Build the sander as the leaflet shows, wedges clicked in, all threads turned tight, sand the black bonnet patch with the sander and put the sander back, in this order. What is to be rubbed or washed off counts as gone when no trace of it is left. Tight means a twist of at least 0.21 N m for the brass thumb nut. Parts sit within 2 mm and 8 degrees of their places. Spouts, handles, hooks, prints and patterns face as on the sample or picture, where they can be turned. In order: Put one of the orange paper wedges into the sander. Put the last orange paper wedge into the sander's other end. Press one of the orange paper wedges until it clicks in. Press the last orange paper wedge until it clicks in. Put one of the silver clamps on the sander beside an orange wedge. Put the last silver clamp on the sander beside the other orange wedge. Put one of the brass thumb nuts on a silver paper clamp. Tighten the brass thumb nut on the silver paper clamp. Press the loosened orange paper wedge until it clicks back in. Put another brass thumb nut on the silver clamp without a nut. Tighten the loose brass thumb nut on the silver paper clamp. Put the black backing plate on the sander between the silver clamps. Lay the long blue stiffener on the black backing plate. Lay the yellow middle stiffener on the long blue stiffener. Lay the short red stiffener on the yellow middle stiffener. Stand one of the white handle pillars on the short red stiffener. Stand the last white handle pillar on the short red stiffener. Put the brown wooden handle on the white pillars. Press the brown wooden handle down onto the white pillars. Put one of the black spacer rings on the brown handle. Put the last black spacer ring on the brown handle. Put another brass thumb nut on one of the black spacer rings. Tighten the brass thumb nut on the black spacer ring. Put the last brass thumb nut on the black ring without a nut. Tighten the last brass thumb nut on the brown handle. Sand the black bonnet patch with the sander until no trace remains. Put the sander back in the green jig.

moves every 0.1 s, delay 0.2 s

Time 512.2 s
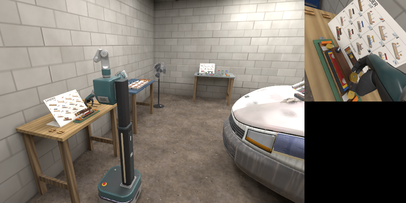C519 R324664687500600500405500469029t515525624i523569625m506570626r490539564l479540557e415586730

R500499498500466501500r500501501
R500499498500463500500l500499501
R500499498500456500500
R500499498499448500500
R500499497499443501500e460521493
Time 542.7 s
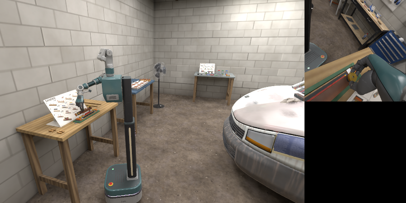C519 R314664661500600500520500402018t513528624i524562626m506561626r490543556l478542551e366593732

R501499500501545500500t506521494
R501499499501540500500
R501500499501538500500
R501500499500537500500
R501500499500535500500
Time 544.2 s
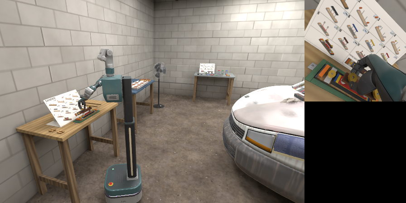C519 R314664661500600499409500540018t513527624i523561625m507560625r490543556l478542551e364597731

R501500499502556499500e460507467
R501500499502549499500e463486472
R500499499502530499500
R500499499501512499500
hold
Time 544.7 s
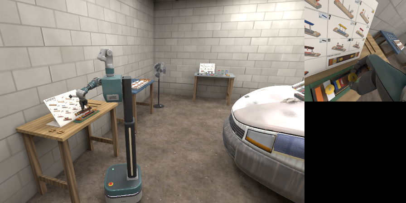C519 R314664661499600500475500597018t514527625i524561625m506560625r490543556l478542551e343603715

hold
R501500498t505515496i498490497m500496499
R502500497t501503500i499498500m500499500e499496501
R502500497500499499500t500499500i500501500m500501500
R501500498t500499500m500501500
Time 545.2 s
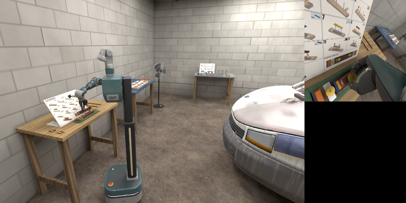C519 R314664661499600500479500598019t514528624i524562626m506561626r490543556l478542551e341602713

Rt501498499i500502499m500502499
Rt501498500i500502500m500502500
Rt501495500i500506500m500508500r500499502l500499501
Rt501498500m500508500r500500504l501497503
Rt501500500m500504500r500499504l500498505
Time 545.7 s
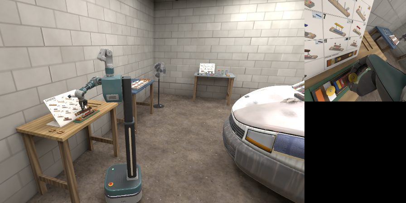C519 R314664661500600500478500598025t514524624i524565625m506564626r490543556l478542551e340601713

Rt501502500
Rr500497504l500500502
R503500498500499500500r500498505l501500502
R504500498500495501500
R504500498500477501500l500500502
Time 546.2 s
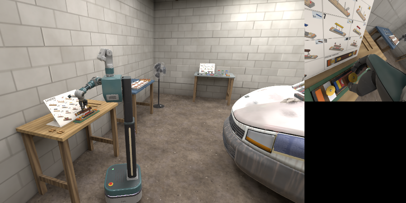C519 R314664661500600500478500598031t515524624i524569625m506570626r490540562l478539556e340601713

R502500499500456501500r500500501l500500502
R502500500500444500500e533482533
R502499500500441500500
R501499500499441500500
R501499499499441501500
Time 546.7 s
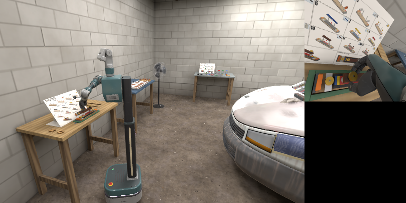C519 R315664661500600500427500569031t515524624i524569625m506570626r490540566l478539559e347597720

R501499499499443501500
R501499499499446501500
R500499499499452501500
R500499499499458501500
R500499499499462501500
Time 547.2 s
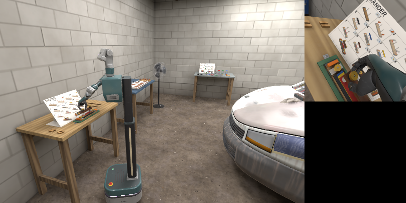C519 R315664661501600501402501479031t515524624i524569625m506570626r490540566l478539559e373590735

R500499500499465500500
R500499500499466500500
R500499499499466501500
R500499498499465501500
R501499498500463501500e484498496
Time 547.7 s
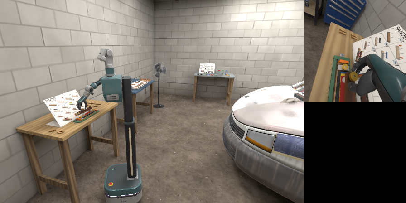C519 R315664661501600500434501425031t515524624i524570625m506570626r490540566l478539559e381588738

R501499498500461500500
R501499498499458500500
R501499498499452500500e466502488
R502499498499445501500
R501499498500441501500
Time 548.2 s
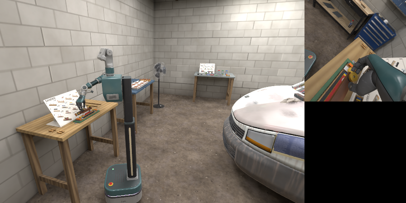C519 R314664661500600500494500400031t515524624i524570625m506570626r490540566l478539559e372588735

R502499498500440500500e454502474
R501500498500440500500
R501499499500440501500e458499469
R502500499501440501500
R502499500501444501500
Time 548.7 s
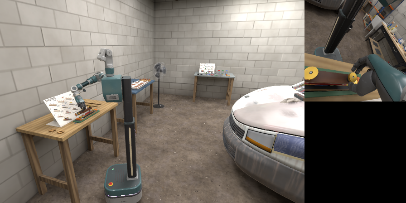C519 R314664661500600499581500441031t515524624i524570625m506570626r490540566l478539559e351589724

R502500499501463500500e480497481
hold
R501500500
R501500500501500500500
R501500500
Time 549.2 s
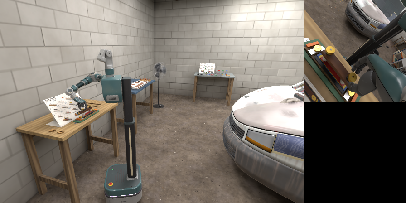C519 R314664660500600499600500500031t515524624i524570625m506570626r490540566l478539559e339588713

hold
Rt500505500i500495500m500494500
R500500499
Rt500505500i500495500m500494500
R500500499500501500500t500499500i500495500m500494500
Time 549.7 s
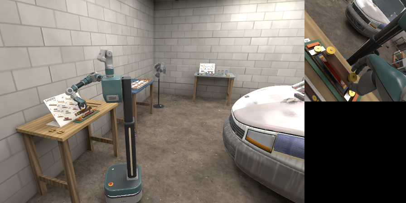C519 R314664661500600500600500500026t515526625i524567625m506566626r490540566l478539559e338588713

Rt500504499i499498500m500497499
Rt501513497i499495498m500494497r500501498l500500499
R500500499501513501500t502521494i498492497m500491495r500500497l501500497
R500499499501534500500t502522493i498490497m499489495r500500497
R501499500500552500500i498490497m499489495r500500497l501501497e530502528
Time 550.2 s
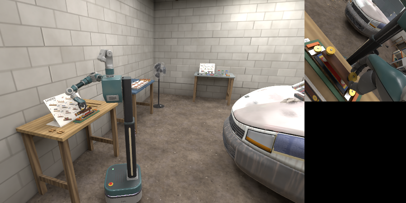C519 R314664661500600500600500499021t515528624i524564625m506564626r490541565l478539559e338588713

R501499500500559500500r500500497
R502499500500559501500r500500497l500500498
R502499500500559500500r500500497l500500498e544499530
R502499500500559500500
R502499500500559500500r500501498l500501498
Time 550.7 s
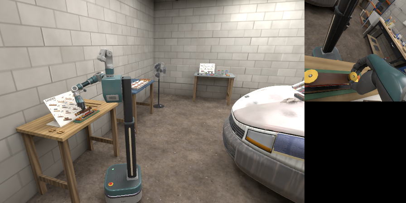C519 R314664661500600501562501421020t515529624i523564625m506564625r490540560l479540554e352589725

R502499500500556501500
R502499500501549501500
R502500500501543500500r499501499l500501499
R502500499500539500500
R503500499500537501500
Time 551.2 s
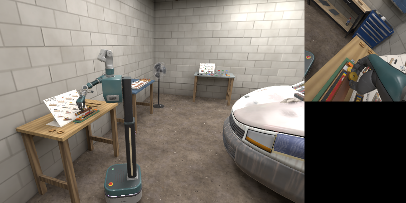C519 R314664661500600501473501404020t514530624i523564625m506564626r491541558l479541552e374589736

R503500499501535501500t502519494r500501499
R503500499501534500500
R503500499501534500500
R503500499501535500500
R503500499501536500500
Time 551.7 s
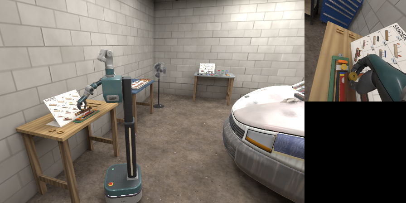C519 R314664661500600500422500437019t514530624i523564625m506564625r490542556l478542551e381589738

R502500499501542500500
R502500499501549500500e461504488
R502501499501555500500
R502500499501557500500
R502500498501559500500
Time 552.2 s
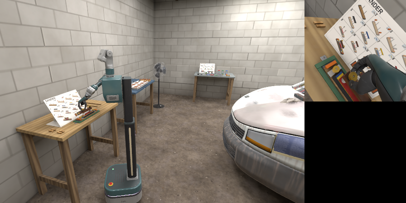C519 R315664661500600499400500504020t515530624i523564625m506564625r490542556l478542551e372591735

R501500498501559499500e445516461
R501500498501560499500
R501500498501559499500e464513466
R501500498502545499500e476507477
R501500499501523499500
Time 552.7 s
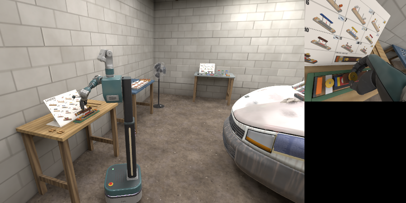C519 R315664661499600499450500587020t515529624i523564625m506563625r490542556l478542551e345598719

R502500499500507500500
hold
hold
R501500499t501514496i499493498m500493497
R501500499500499500500t500504499i500498499m500498499
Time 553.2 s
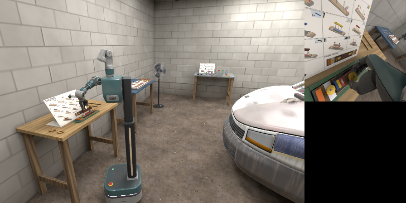C519 R315664660500600500479500598019t515529624i523564625m506563625r490542556l478542551e339600712

Rt500499500i500501500m500501500
R501500499500495500500t500499500i500501500m500501500
R501500500500477500500t500498500i500502500m500502500
R502500500500456500500t500498500i500502500m500502500e521485524
R503499501500444500500t500497500i500503500m500503500
R502499500500441500500m500503500r500499502l500499501
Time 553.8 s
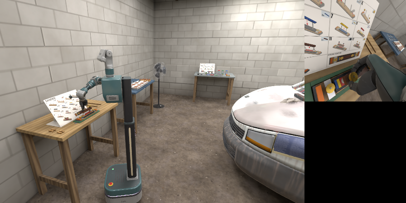C519 R314664660500600500460500591025t515526624i524566625m506566625r490542556l478542551e340599714

R501499500499441500500r500499504l500499503
R500499499499441501500l500499503
R500498499499443501500r500497504
R501499500499446501500r500498504l501498503
R500499500499452500500l501498503
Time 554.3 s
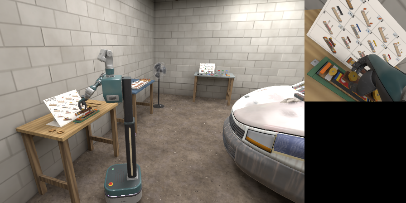C519 R315664661501600501401500515030t514524624i524569625m506569625r490541560l478540554e362592731

R499499500499459500500r500500502l501499503
R498499499498463501500
R499499499498464501500r500501501
R500499500499465501500r500501501l500500501
R500499499500466500500r500501501l500500501
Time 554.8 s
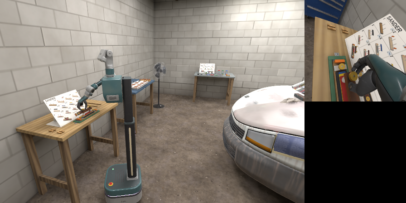C519 R314665661500600501418501443030t514524624i524569625m506569625r490539564l479539558e380589738

R500499499500466500500r500500501l500500501
R500499498500463500500r500500501
R501499498499460500500
R501499497499458500500
R501499498499452500500e463495487
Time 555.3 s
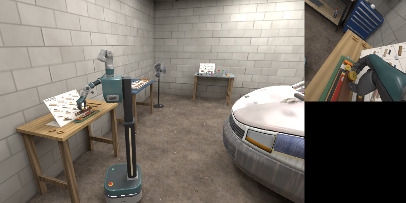C519 R314664662500600501465501406030t514524624i524569625m506569625r490540566l479539559e378589737

R501499498499445501500
R500498498499441501500
R501500497500440500500e451500472
R501500498501440500500
R501499498501441500500
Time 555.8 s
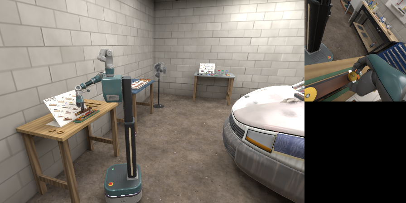C519 R314664661500600500551500414030t514524624i524569625m506569625r490540566l479539559e360588729

R502500498500441500500e462497468
R502500499500444500500
R501500499501463501500
R502500499501484500500
hold
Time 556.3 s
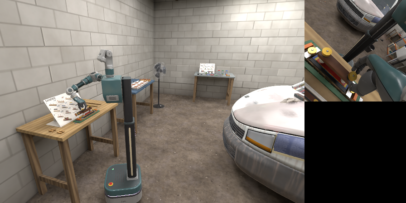C519 R314664660500600499600500495030t514524624i524569625m506569625r490540566l479539559e340587714

hold
hold
R501499499500501501500t501505500i500495500m500495500
R502499500
R502499500500501501500t500505500i500498500m500495500
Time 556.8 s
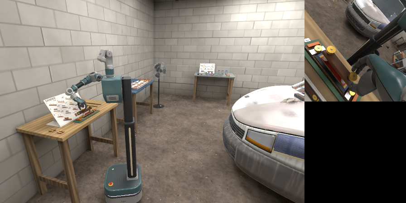C519 R314664660500600500600500501030t514524624i524569625m506569625r490540566l479539559e338587712

Rt500504500i500501500m501500500
R501499500500501500500t500504499i499497499m500498499
R501499500500505500500t501512496i499492498m500493497r500501498l500501498
R501500500500523500500t502519494i499488497m500489496r500500497l501500497
R501499500501544500500t503520493m500489495r500500497l501501497e524502523
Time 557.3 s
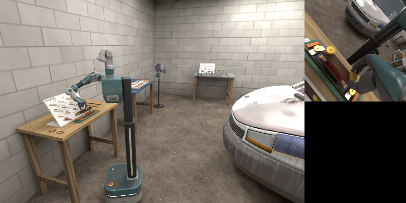C519 R314664661500600500600500499022t515529624i524566625m506566626r490540566l479539559e338587713

R501499501500557500500t502517495i498491498m500491497r500500497l501501497
R501499501500559500500t503518494i498490497m499490496r500500497e538499531
R502499500500559500500t504519494m499489496r500500497l500500498
R502499500500559500500r500500497l500500498
R502499500500560500500i498490497l500500498
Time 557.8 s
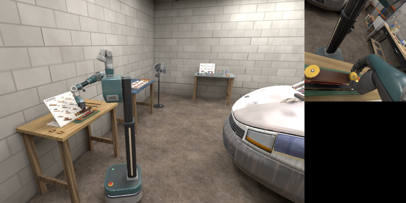C519 R314664661500600500569501428019t514531624i524565625m506564625r490540561l479540555e350588723

R502500500500559500500r500501497l500501498
R503500500500553501500
R503500500500546501500
R503500500500541500500r499501499l500501499
R503500500500538500500
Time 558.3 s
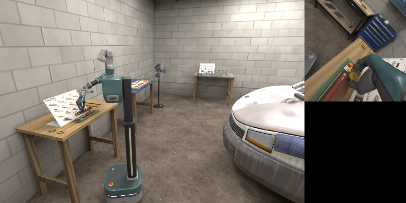C519 R314664661499600500480500402018t514531624i524565625m505564625r490541557l479541552e372589735

R503500500501536500500
R503500500501534500500t504519494i498489497r500502499
R503500499501534500500
R503501499501535500500
R503501499501536500500t503518494i497487496
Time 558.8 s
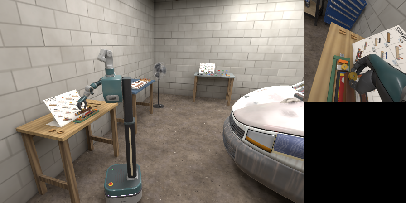C519 R314664662500600500426500433018t515531624i525565626m505564625r490543556l478542551e382589738

R503501499501539500500
R502501499501545500500e467503490
R502501499501552500500
R502501499501556500500
R502501499501558500500e438511467
